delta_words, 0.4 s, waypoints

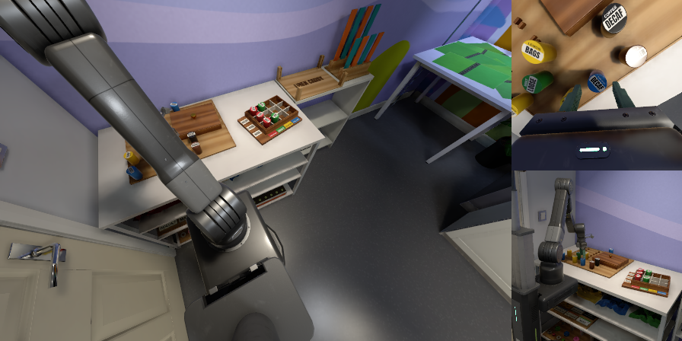R -380 624 495, 2 99 10, 99 -1 -12, 58. Base. Camera 720, 0 86 51, 100 0 0

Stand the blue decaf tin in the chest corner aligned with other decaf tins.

R right 2 down 33 away 1 tipaway 0 B500500500
